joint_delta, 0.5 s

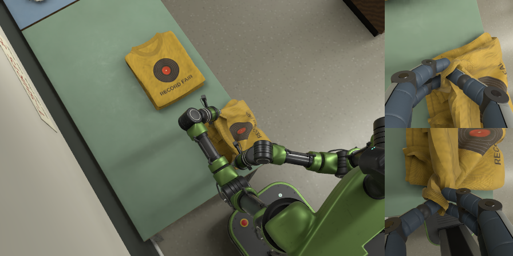R joints -47 -4 110 10 -74 135, 379 65 952, 25 -19 -95, -7 -98 17, 0, tips 0 -17 143, 12 -1 144, -12 1 145. L joints -5 22 73 53 -94 66, 621 50 953, 24 -29 -93, -44 -88 16, 0, tips 0 5 144, 12 -7 147, -12 -10 145. Torso joints 756. Base. Camera 162 461 2715, 24 -16 -96, -59 -81 -1

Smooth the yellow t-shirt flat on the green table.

R494545383534548510501t500517493i500487493m500486492 L530526389483504416500t500478488i500521489m500514494 B500500500
